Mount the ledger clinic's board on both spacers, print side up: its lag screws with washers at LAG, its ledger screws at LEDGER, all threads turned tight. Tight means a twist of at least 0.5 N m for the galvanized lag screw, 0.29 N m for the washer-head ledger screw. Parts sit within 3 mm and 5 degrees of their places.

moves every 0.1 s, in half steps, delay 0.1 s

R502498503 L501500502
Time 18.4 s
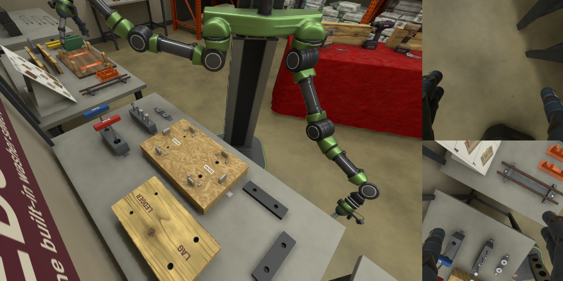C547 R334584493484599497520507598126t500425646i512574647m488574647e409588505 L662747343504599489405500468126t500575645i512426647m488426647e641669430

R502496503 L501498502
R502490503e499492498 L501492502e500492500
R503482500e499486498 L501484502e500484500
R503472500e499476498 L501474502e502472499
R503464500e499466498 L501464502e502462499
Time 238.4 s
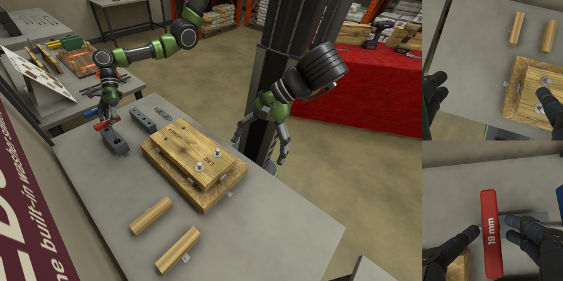C547 R388635401468589467429500570034t500474646i512525647m488525646e468572473 L530598335482591463417506556120t500569645i512432647m488432647e588587413

hold
hold
hold
Rt500505500i500495500m500495500
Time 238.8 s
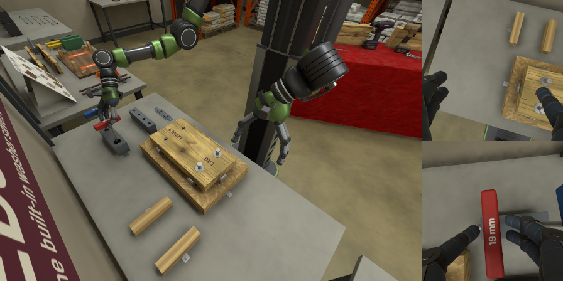C547 R388635401468589467429500570034t500474646i512525647m488525646e468572473 L530598335482591463417506556120t500569645i512432647m488432647e588587413

hold
Rt500505500i500495500
Rt500505500i500495500m500495500
Rt500505500i500495500m500495500
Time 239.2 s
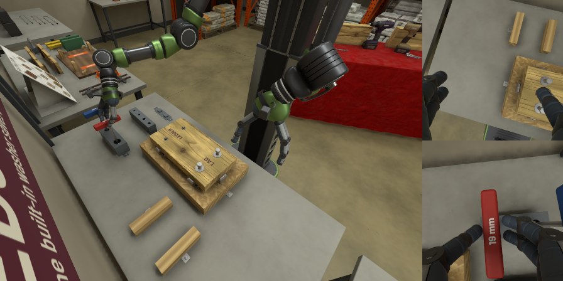C547 R388635401468589467429500570025t500478646i512520647m488521646e468572473 L530598335482591463417506556120t500569645i512432647m488432647e588587413

Rt500505500i500495500m500495500
Rt500501500i500499500m500495500
Rt500504498i500497499m500498499
Rt500508497i500494498m500496498
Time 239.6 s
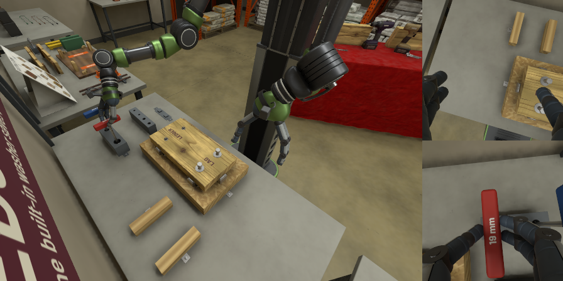C547 R388635401468589467429500570019t500481646i512517647m488517647e468572473 L530598335482591463417506556120t500569645i512432647m488432647e588587413

Rt500512495i500492497m500494497
R501492501
R501472501i500492497m500493498
R503446500t500509497m500492498
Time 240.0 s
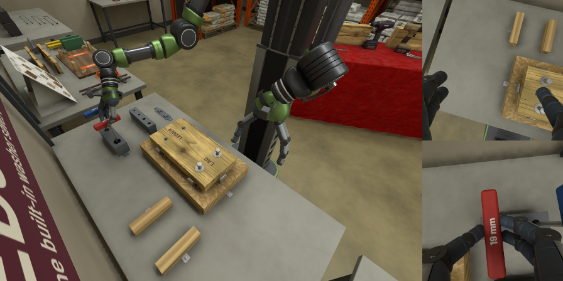C547 R388635401468589468429500570017t500483645i512517647m488517646e468572473 L530598335482591463417506556120t500569645i512432647m488432647e588587413

R503412500
R513388502
R538380499
R569386497
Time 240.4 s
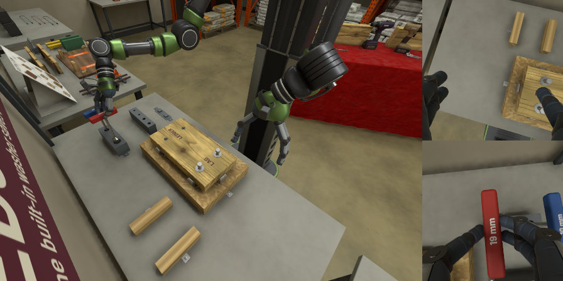C547 R388623401468589467429500570018t500482645i512517647m488517647e469573474 L530598335482591463417506556120t500569645i512432647m488432647e588587413

R600400494
R622412493501498499500
R632420492
R637426486
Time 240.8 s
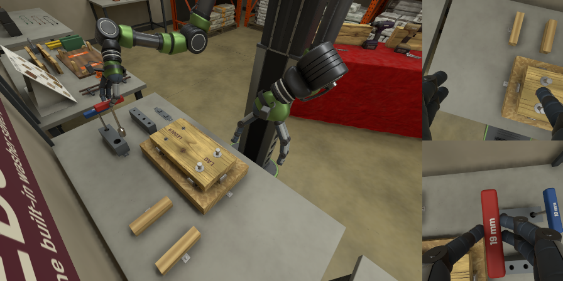C547 R402608400468589468428500570017t500482645i512517647m488517647e477577476 L530598335482591463417506556120t500569645i512432647m488432647e588587413

R637436477500494500500
R639446465500490500500
R638460452500484500500
R636470442500480500500
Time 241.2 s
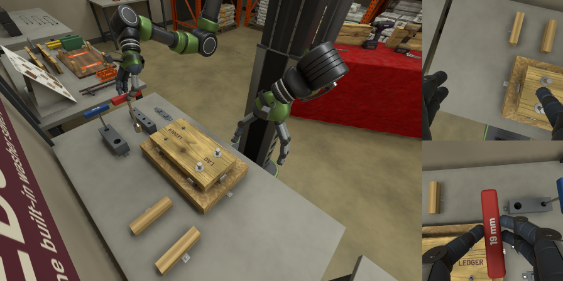C547 R423598396469589467426499568017t500482645i512517647m488517647e488581478 L530598335482591463417506556120t500569645i512432647m488432647e588587413

R634478434500478500500
R632484429499476499500
R632488426500476497500
R632488424499474499500
